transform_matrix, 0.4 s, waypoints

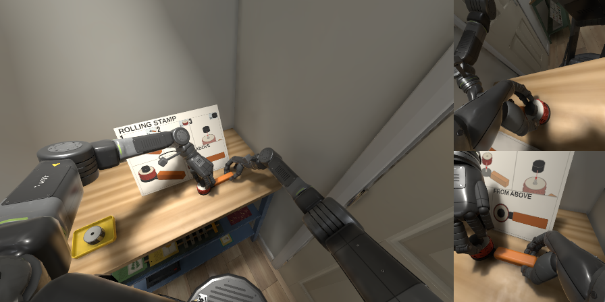R 535 110 19, -37 42 -83, 76 65 0, 22, tips 15 28 124, 23 66 125, 6 66 125, -11 43 56, -22 42 50. L 447 208 51, 0 0 -100, 32 95 0, 37, tips 15 -21 124, 24 -73 125, 6 -72 125, -10 -40 66, -21 -39 59. Base. Camera 73 20 660, 68 15 -71, 22 -98 0
right matrix: -0.542 0.756 -0.367 0.535 0.625 0.655 0.425 0.110 0.561 0.001 -0.828 0.019; gripper: 0.022; thumb: 0.015 0.028 0.124; index: 0.023 0.066 0.125; middle: 0.006 0.066 0.125; ring: -0.011 0.043 0.056; little: -0.022 0.042 0.050
left matrix: -0.947 0.321 -0.001 0.447 0.321 0.947 0.005 0.208 0.002 0.004 -1.000 0.051; gripper: 0.037; thumb: 0.015 -0.021 0.124; index: 0.024 -0.073 0.125; middle: 0.006 -0.072 0.125; ring: -0.010 -0.040 0.066; little: -0.021 -0.039 0.059
base: 0.000 0.000 0.000

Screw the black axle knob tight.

right matrix: -0.541 0.756 -0.368 0.534 0.626 0.654 0.425 0.111 0.562 -0.001 -0.827 0.018; gripper: 0.007; thumb: 0.019 0.055 0.114; index: 0.021 0.052 0.121; middle: 0.006 0.055 0.121; ring: -0.010 0.043 0.056
left matrix: -0.919 -0.395 0.001 0.447 -0.395 0.919 0.005 0.207 -0.003 0.004 -1.000 0.053; thumb: 0.015 -0.020 0.124
